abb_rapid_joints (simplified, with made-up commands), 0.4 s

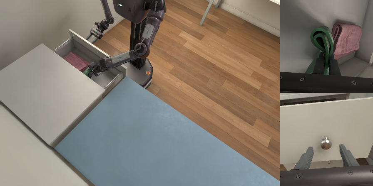R joints -36 46 -52 90 67 14 48, 264 -305 685, 97 -1 -26, -1 -100 0, 61. L joints 55 16 -90 60 -39 11 124, 498 -69 682, -1 -66 -75, -1 -75 66, 10. Torso joints 700. Base. Camera 1040 711 1940, -44 -23 -87, -60 80 9
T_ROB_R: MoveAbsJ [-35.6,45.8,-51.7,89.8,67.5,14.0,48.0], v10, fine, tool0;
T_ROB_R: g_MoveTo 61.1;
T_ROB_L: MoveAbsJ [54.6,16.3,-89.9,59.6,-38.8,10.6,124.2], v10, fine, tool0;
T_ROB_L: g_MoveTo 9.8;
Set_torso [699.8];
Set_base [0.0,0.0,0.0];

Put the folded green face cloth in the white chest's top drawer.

T_ROB_R: MoveAbsJ [-35.6,45.9,-51.7,89.9,67.5,14.0,48.0], v10, fine, tool0;
T_ROB_L: MoveAbsJ [53.1,16.8,-90.8,56.1,-37.6,13.3,120.8], v100, fine, tool0;
T_ROB_L: g_MoveTo 5.5;
